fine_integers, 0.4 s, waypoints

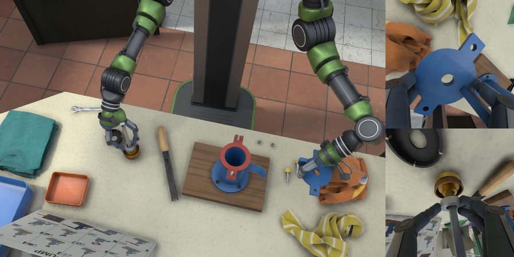R 526 -253 74, 41 45 -79, -66 75 9, 30, tips 0 -23 145, 12 26 147, -12 22 146. L 551 370 161, 12 -17 -98, 48 -85 20, 66, tips 0 43 143, 12 -41 145, -12 -39 145. Camera 1038 64 1277, -45 -8 -89, -18 98 1
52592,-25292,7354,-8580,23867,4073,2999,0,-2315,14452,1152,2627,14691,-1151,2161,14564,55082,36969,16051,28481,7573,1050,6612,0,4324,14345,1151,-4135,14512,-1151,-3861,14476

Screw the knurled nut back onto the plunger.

52473,-25296,6615,-8546,23765,4113,1491,0,-1280,14126,1152,928,14092,-1152,1862,14563,55049,36979,16254,28479,7567,1063,5145,0,1413,13734,1151,-2062,14275,-1152,-2433,14365
